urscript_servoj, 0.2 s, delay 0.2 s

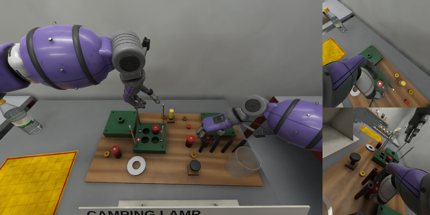R joints 80 60 -72 98 102 -55 -61, 449 -198 796, 0 0 -100, 9 100 0, 26, tips 15 24 124, 24 65 126, 6 66 125, -10 40 64. L joints 117 34 -89 109 76 -89 156, 508 45 956, 10 -56 -82, -27 -81 52, 51, tips 15 -14 125, 24 -80 126, 6 -80 126, -10 -40 66. Torso joints 407. Base. Head 0 47. Camera 174 0 1286, 68 0 -73, 0 -100 0
servoj([1.4018, 1.0507, -1.2626, 1.7108, 1.7863, -0.9648, -1.0729]) # right
rq_move(186) # right
set_thumb([0.015, 0.024, 0.124]) # right
set_index([0.024, 0.065, 0.126]) # right
set_middle([0.006, 0.066, 0.125]) # right
set_ring([-0.010, 0.040, 0.064]) # right
servoj([2.0502, 0.5971, -1.5596, 1.9101, 1.3199, -1.5515, 2.7157]) # left
rq_move(119) # left
set_thumb([0.015, -0.014, 0.125]) # left
set_index([0.024, -0.080, 0.126]) # left
set_middle([0.006, -0.080, 0.126]) # left
set_ring([-0.010, -0.040, 0.066]) # left
set_torso([0.407])
set_base([0.000, 0.000, 0.0000])
set_head([0.0017, 0.8200])

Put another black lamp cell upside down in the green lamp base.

servoj([1.4635, 1.0932, -1.2125, 1.7847, 1.8292, -1.0326, -1.0004]) # right
rq_move(226) # right
set_thumb([0.016, 0.038, 0.122]) # right
set_index([0.023, 0.057, 0.124]) # right
set_middle([0.006, 0.060, 0.123]) # right
set_ring([-0.010, 0.040, 0.059]) # right
servoj([1.9292, 0.9232, -1.3596, 1.9981, 1.4919, -1.1305, 2.4738]) # left
rq_move(117) # left
set_torso([0.408])
